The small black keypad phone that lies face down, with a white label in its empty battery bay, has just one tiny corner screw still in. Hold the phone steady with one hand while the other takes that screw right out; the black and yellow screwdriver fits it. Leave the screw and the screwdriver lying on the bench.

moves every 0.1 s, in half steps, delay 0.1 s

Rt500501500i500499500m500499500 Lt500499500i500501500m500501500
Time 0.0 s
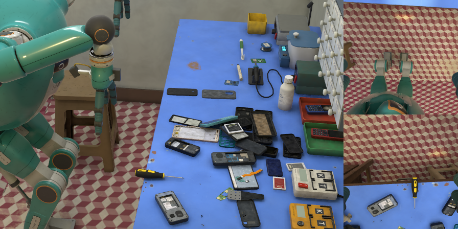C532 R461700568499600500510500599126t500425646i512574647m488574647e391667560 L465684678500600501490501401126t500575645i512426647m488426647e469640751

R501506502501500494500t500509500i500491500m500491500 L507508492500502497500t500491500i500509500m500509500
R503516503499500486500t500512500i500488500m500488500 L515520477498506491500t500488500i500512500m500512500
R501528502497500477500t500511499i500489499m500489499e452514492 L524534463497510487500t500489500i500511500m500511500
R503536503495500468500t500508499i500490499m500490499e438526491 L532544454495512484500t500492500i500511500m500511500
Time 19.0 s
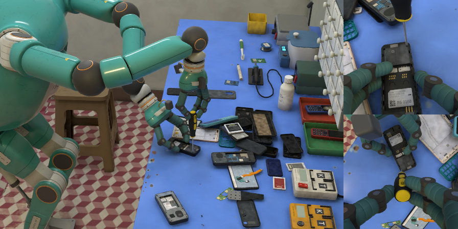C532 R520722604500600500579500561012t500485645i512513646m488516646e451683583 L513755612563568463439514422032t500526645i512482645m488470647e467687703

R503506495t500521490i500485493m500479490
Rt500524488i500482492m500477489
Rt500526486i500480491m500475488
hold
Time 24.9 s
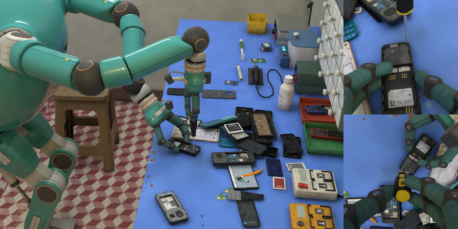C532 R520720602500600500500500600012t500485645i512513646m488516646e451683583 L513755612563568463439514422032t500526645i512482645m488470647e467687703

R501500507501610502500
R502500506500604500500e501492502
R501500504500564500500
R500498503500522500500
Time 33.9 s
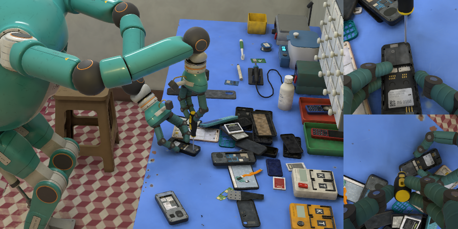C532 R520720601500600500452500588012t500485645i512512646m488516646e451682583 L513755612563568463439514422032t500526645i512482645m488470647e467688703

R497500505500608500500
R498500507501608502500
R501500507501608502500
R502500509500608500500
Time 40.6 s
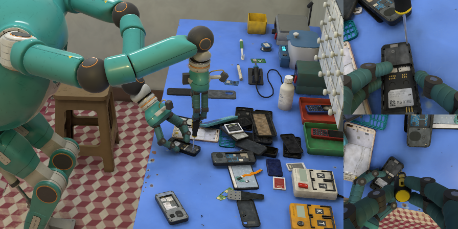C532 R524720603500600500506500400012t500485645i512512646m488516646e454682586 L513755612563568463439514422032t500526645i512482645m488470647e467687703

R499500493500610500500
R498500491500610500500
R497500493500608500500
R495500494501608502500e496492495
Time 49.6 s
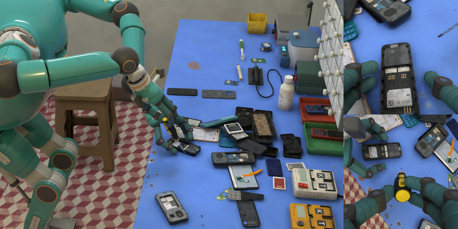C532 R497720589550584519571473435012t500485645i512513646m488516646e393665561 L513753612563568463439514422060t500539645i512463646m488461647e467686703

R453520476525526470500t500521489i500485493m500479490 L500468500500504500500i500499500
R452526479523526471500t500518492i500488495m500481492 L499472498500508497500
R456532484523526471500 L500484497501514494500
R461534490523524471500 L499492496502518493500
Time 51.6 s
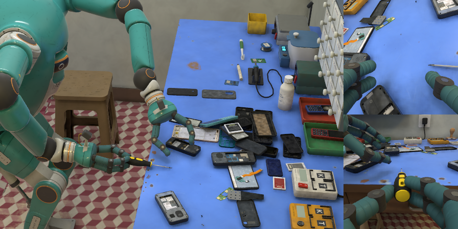C532 R472752588599513498498500400012t500485645i512513646m488516646e398679558 L511748599545557431411536472062t500540645i512461646m488461647e470684706

hold
hold
hold
hold
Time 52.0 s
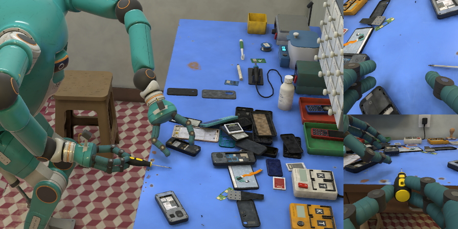C532 R472752588599513497497500400012t500485645i512513646m488516646e398679558 L511748599545557431411536472062t500540645i512461646m488461647e470685706

hold
hold
hold
hold
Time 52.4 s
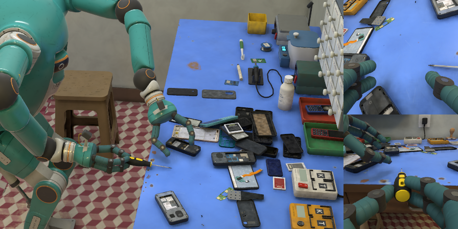C532 R472752588599513498497500400012t500485645i512513646m488516646e398679558 L511748599545557431411536472062t500540645i512461646m488461647e470685706

L510510474
L519520447
L512520454
L505512481
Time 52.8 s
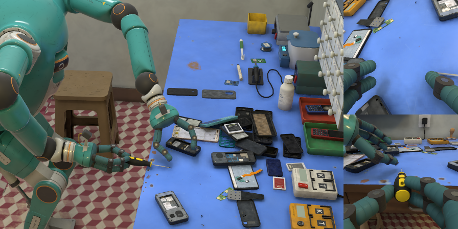C532 R472752588599513497497500400012t500485645i512513646m488516646e398679557 L513750593545557431411535472062t500540645i512461646m488461647e464690700

L502510499
L500510500
L499508498
hold
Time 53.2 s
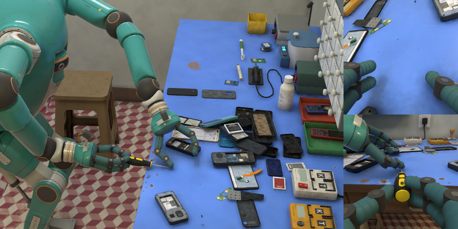C532 R472752588599513498497500400012t500485645i512513646m488516646e398679558 L514752591545557431411536472062t500540645i512461646m488461647e462694697

R496498495
R494496489
R492492478500500497500
R495486468499502496500
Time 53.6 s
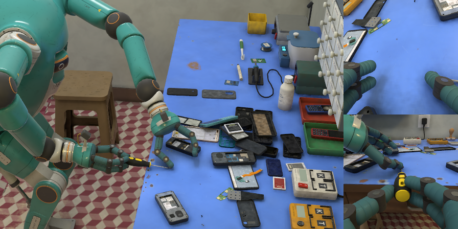C532 R471751587599513497497500400013t500485645i512513646m488516646e396678558 L513753591545557431411536472061t500539645i512461646m488461647e462694697

R512492467499506493500
R533504474500510487500 Lt500502501
R546510478500510484500e549538497 L502496499
R548512480500510484500 L502488499
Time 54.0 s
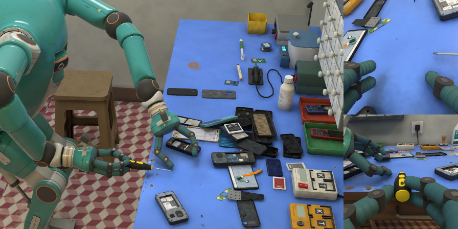C532 R474750581600507493493500400013t500485645i512513646m488516646e398679557 L513753591545557431411536472061t500539645i512461646m488461647e462694697

R533514484500510490500t500520491i500487494 L497474505
R519514495499504496500t500519491m500482492 L490460516t500499499
R506514501 L483448529
R500512500 L475442539500502500500
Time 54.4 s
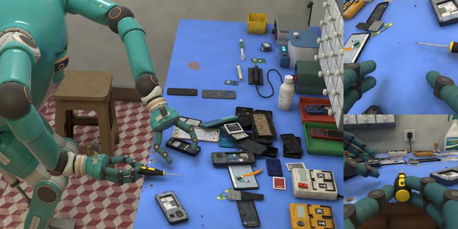C532 R481753577599499488488500401012t500485645i512513646m488516646e406686558 L513748592545557431411536472063t500541646i512461646m488461647e464688699

R500508500 L468440546
L463444553e524426558
L466456548
L475468536
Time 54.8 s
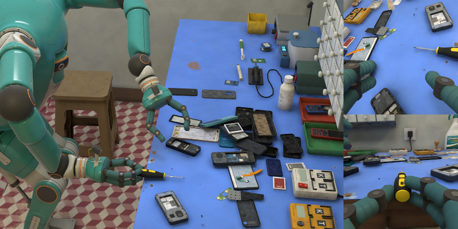C532 R481755577599499488488500401012t500485645i512513646m488516646e407687558 L506735602545557431411536472062t500540645i512461646m488461647e471671711

L486482521
hold
hold
hold
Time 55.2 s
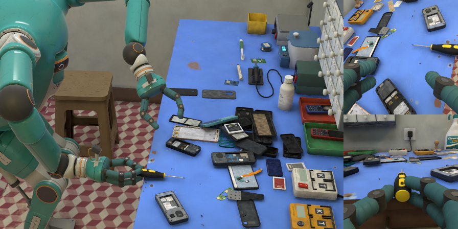C532 R481754577599499488488500401012t500485645i512513646m488516646e407687558 L503730608544557431411536472062t500540645i512461646m488461647e472666716

hold
hold
Rt500513495i500492497m500488496
Rt500503499i500498499m500497499
Rt500499500i500501500m500501500
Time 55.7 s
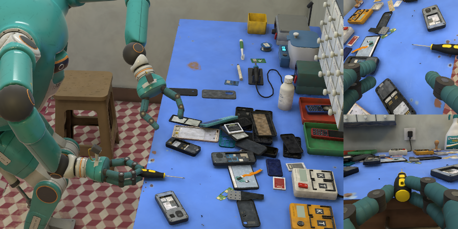C532 R481754577599499488488500401013t500484645i512513646m488516646e407687558 L503730608544557431411536472062t500540645i512461646m488461647e472666716

Rt500498500i500502500m500502500
Rt500497500i500503500m500503500
Rt500495500i500507500m500505500
Rt500487500i500515500m500515500
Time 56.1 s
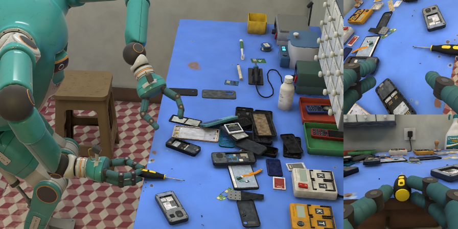C532 R481754577599499488488500401020t500481646i512516646m488519646e407687558 L503730608544557431411536472062t500540645i512461646m488461647e472666716

Rm500512500
Rm500507500
Rm500501500
R496500501
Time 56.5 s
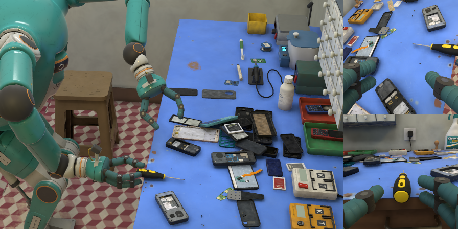C532 R481754577599499488488500401044t500469646i512530646m488531646e407687558 L503730608544557431411536472062t500540645i512461646m488461647e472666716

R481500502
R464500503
R451498506
R444492507
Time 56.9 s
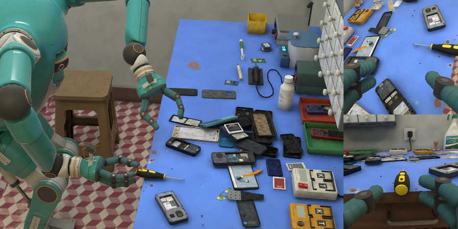C532 R476754578599499488488500401045t500469646i512530646m488531646e405687557 L503730608544557431411536472062t500540645i512461646m488461647e472666716

R444484507
R448480506
R458482503
R471488503
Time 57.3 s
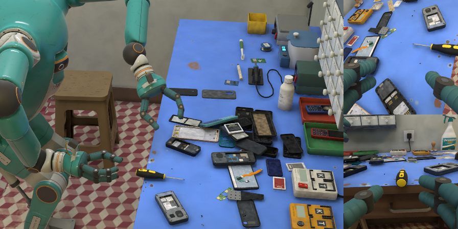C532 R464751579599499488488500401045t500469646i512530646m488531646e399684557 L503730608544557431411536472062t500540645i512461646m488461647e472666716

hold
hold
R500500500
hold
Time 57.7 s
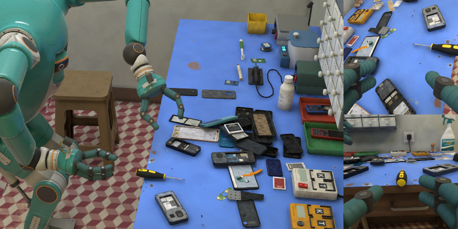C532 R462750579599499488488500401045t500469646i512530646m488531646e397682557 L503730608544557431411536472062t500540645i512461646m488461647e472666716

hold
hold
hold
hold
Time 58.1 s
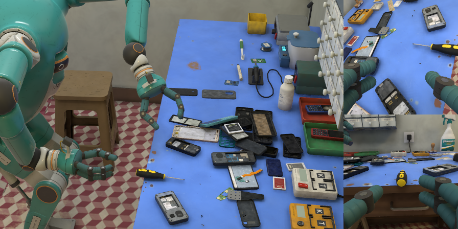C532 R461750579599499488488500401045t500469646i512530646m488531646e397682557 L503730608544557431411536472062t500540645i512461646m488461647e472666716

hold
hold
hold
hold
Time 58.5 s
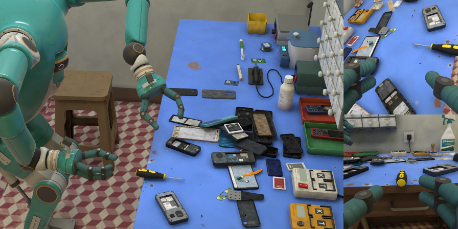C532 R461750579599499488488500401045t500469646i512530646m488531646e397682557 L503730608544557431411536472062t500540645i512461646m488461647e472666716

done
